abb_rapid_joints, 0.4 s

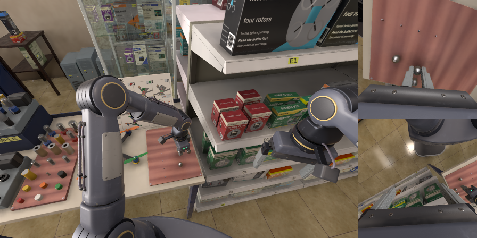R joints -18 -7 3 108 -18 87 23, 307 -205 305, 0 0 -100, 0 100 0, 110. L joints -6 45 9 101 -38 47 -13, 468 110 33, 0 1 -100, 82 57 1, 18. Torso joints 541. Base. Camera 52 18 700, 68 16 -72, 23 -97 0
T_ROB_R: MoveAbsJ [-18.2,-7.2,3.0,108.2,-18.3,86.7,23.5], vmax, fine, tool0;
T_ROB_R: g_MoveTo 110.0;
T_ROB_L: MoveAbsJ [-6.2,44.6,9.3,100.6,-37.7,46.6,-13.2], vmax, fine, tool0;
T_ROB_L: g_MoveTo 17.8;
Set_torso [541.1];
Set_base [0.0,0.0,0.0];

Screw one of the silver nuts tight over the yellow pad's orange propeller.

T_ROB_L: MoveAbsJ [-1.9,29.3,3.3,112.4,-32.1,44.7,0.1], vmax, fine, tool0;
T_ROB_L: g_MoveTo 0.0;
